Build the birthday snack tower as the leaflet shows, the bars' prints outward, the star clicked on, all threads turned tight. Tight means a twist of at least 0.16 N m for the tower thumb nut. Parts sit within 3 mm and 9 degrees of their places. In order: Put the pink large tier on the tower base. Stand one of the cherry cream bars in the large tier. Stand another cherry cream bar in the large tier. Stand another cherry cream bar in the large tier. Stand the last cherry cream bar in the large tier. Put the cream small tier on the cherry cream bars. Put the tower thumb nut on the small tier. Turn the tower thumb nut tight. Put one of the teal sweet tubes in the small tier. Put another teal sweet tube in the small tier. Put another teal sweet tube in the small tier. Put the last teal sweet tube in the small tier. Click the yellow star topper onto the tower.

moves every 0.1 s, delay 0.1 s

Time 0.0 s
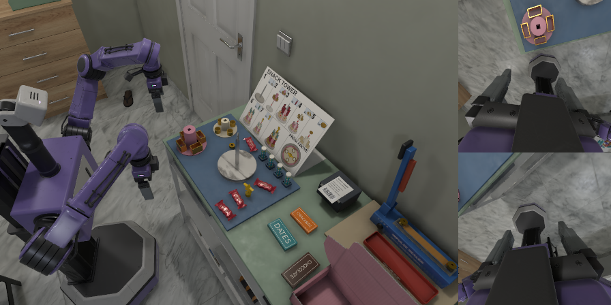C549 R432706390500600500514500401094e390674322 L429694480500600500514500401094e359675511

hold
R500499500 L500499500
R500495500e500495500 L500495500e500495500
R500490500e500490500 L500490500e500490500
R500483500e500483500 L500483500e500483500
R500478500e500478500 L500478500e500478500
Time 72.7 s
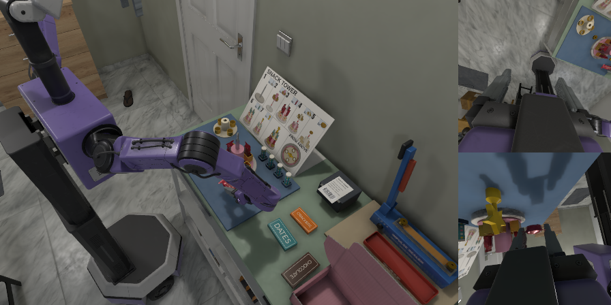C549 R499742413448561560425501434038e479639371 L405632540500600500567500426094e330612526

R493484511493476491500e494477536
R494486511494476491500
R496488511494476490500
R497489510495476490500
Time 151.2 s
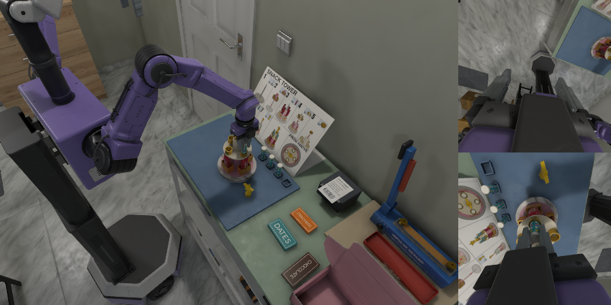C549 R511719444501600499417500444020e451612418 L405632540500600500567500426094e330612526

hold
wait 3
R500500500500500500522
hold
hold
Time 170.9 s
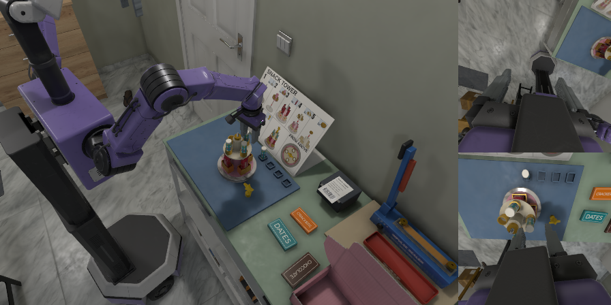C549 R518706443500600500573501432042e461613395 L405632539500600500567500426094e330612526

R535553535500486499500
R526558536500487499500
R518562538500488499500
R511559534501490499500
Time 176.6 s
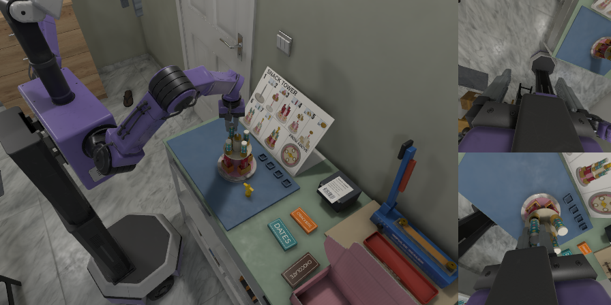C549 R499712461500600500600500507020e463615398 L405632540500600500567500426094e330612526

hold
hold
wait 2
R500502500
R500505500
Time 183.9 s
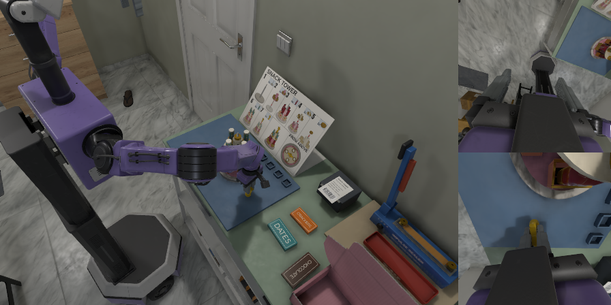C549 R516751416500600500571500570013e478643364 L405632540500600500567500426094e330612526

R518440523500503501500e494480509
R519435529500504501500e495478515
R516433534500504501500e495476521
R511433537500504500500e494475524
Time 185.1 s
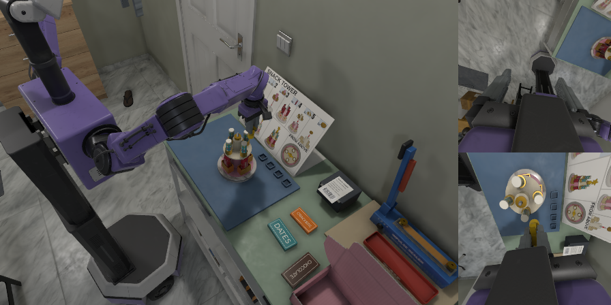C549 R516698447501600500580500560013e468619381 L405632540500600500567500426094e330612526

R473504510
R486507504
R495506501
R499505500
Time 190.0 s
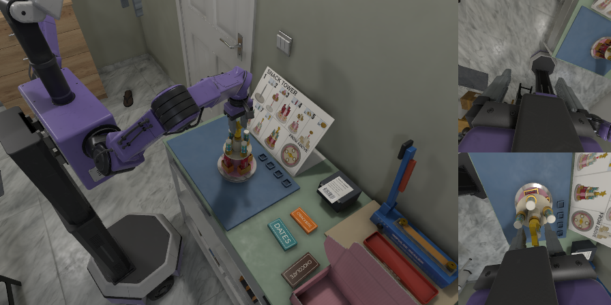C549 R505703452501600500582499557040e467618384 L405632540500600500567500426094e330612526

R500461499
R499447499
R497437498
R493433495499500500500
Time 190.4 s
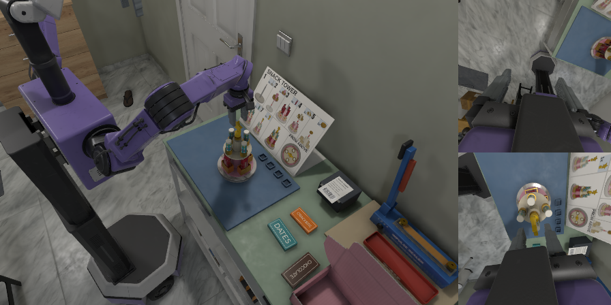C549 R505691452501600500583499556040e464615382 L405632540500600500567500426094e330612526

R486435491e478485489
R481445487
R478462485
R480478486
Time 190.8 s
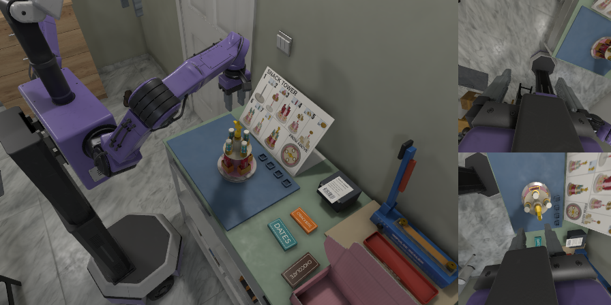C549 R501672449501600500583499556040e457610379 L405632540500600500567500426094e330612526

R487490490
hold
hold
R499501500500500501500
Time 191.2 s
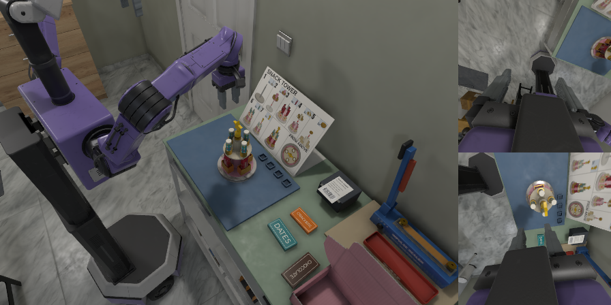C549 R497668446501600500583499556040e453608375 L405632539500600500567500426094e330612526

hold
hold
hold
hold
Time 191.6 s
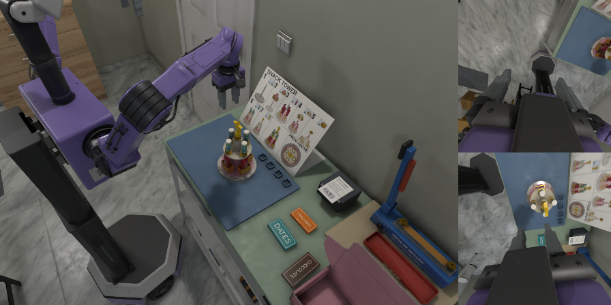C549 R497668446501600500583500556040e453608375 L405632540500600500567500426094e330612526

hold
hold
hold
hold
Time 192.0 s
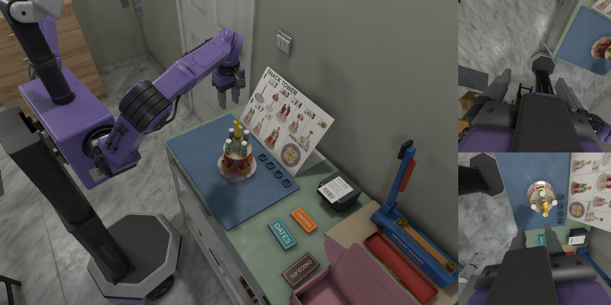C549 R497668446501600500583500556040e453608375 L405632540500600500567500426094e330612526

hold
hold
hold
hold
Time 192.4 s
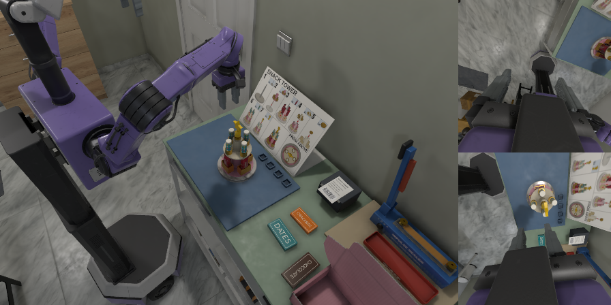C549 R497668446501600500583500556040e453608375 L405632540500600500567500426094e330612526

done
